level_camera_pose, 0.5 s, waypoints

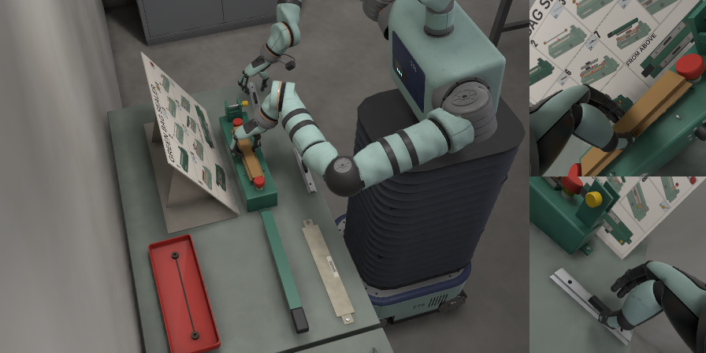R -60 1193 1354, 0 100 0, -98 0 -19, 33, tips 13 16 105, 18 62 106, 3 62 105. L -78 1155 1067, 0 100 0, 96 0 27, 26, tips 13 -20 105, 17 -58 105, 3 -59 106. Base. Camera 1245, -2 76 64, 100 3 0
R485798589500600500402500481033t500500500i500500500m500500500 L480789517500600500596500527026t500500500i500500500m500500500 B500500500

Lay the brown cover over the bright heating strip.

R485798589500600500402500481034i500501500 L480792517513599504596487526011t501488498i500506499m500505499 B500499500
